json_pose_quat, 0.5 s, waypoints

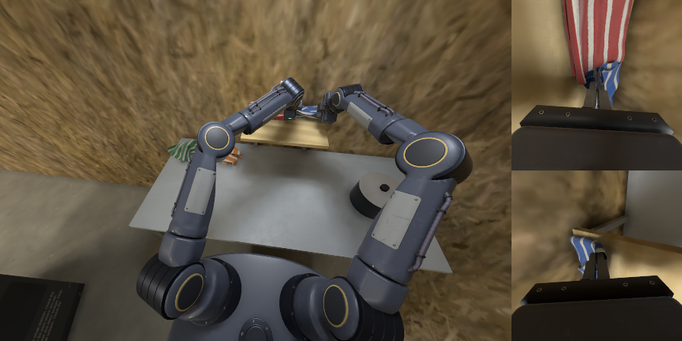R 759 -185 335, 66 12 -74, -75 0 -67, 2. L 761 -54 337, 66 -12 -74, 74 0 67, 3. Base. Head 8 52. Camera 49 10 790, 61 9 -79, 14 -99 0
{"right": {"position": [0.759, -0.185, 0.335], "rotation": [0.291, -0.676, 0.643, -0.212], "gripper": 0.002}, "left": {"position": [0.761, -0.054, 0.337], "rotation": [0.292, 0.674, 0.644, 0.213], "gripper": 0.003}, "base": [0.000, 0.000, 0.000], "head": [0.140, 0.907]}

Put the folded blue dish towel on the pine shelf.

{"right": {"position": [0.750, -0.184, 0.322], "rotation": [0.261, -0.684, 0.657, -0.178], "gripper": 0.000}, "left": {"position": [0.751, -0.055, 0.323], "rotation": [0.261, 0.684, 0.658, 0.178], "gripper": 0.002}, "head": [0.138, 0.907]}
